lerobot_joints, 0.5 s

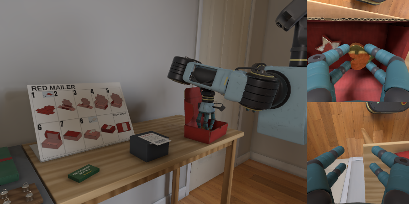R joints 98 87 -85 133 100 -99 -44, 340 -312 140, 0 0 -100, 0 100 0, 48, tips 19 -32 131, 19 32 131, -19 31 131, -19 -32 131. L joints 101 13 -106 94 100 -77 1, 430 -12 55, 0 1 -100, -22 98 1, 24, tips 20 19 130, 19 -22 130, -19 -20 130, -19 24 130. Torso joints 570. Base. Camera -216 830 361, 78 -60 -18, -60 -80 4
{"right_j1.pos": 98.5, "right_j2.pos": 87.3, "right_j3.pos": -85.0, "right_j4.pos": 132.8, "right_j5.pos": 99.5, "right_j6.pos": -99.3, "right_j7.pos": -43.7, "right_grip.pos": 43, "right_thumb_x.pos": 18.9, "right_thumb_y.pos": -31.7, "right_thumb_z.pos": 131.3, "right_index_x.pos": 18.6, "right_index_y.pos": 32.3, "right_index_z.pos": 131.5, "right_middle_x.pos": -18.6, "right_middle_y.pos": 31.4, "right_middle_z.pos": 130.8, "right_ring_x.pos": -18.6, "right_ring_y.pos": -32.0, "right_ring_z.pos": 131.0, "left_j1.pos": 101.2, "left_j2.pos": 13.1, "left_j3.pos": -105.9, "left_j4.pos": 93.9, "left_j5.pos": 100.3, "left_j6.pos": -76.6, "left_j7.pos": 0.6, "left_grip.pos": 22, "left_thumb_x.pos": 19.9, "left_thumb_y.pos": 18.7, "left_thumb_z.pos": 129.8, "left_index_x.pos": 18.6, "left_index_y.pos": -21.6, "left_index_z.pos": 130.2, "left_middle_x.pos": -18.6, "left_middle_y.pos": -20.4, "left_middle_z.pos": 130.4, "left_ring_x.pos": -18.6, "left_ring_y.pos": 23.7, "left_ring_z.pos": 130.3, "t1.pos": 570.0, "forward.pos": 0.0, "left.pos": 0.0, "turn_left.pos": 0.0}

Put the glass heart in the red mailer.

{"right_j1.pos": 98.5, "right_j2.pos": 87.4, "right_j3.pos": -85.0, "right_j4.pos": 132.7, "right_j5.pos": 99.6, "right_j6.pos": -99.3, "right_j7.pos": -43.8, "right_grip.pos": 43, "right_thumb_x.pos": 18.9, "right_thumb_y.pos": -31.5, "right_thumb_z.pos": 130.9, "right_index_x.pos": 18.6, "right_index_y.pos": 32.0, "right_index_z.pos": 131.4, "right_middle_x.pos": -18.6, "right_middle_y.pos": 31.7, "right_middle_z.pos": 130.8, "right_ring_x.pos": -18.6, "right_ring_y.pos": -32.5, "right_ring_z.pos": 131.0, "left_j1.pos": 98.3, "left_j2.pos": 12.4, "left_j3.pos": -108.8, "left_j4.pos": 93.4, "left_j5.pos": 97.1, "left_j6.pos": -72.7, "left_j7.pos": 1.1, "left_grip.pos": 9, "left_thumb_x.pos": 19.4, "left_thumb_y.pos": 17.8, "left_thumb_z.pos": 129.3, "left_index_x.pos": 19.6, "left_index_y.pos": -18.1, "left_index_z.pos": 129.3, "left_middle_x.pos": -17.6, "left_middle_y.pos": -17.4, "left_middle_z.pos": 129.4, "left_ring_x.pos": -17.6, "left_ring_y.pos": 19.7, "left_ring_z.pos": 129.4, "t1.pos": 569.8, "forward.pos": 0.2, "left.pos": -0.1, "turn_left.pos": 0.0}
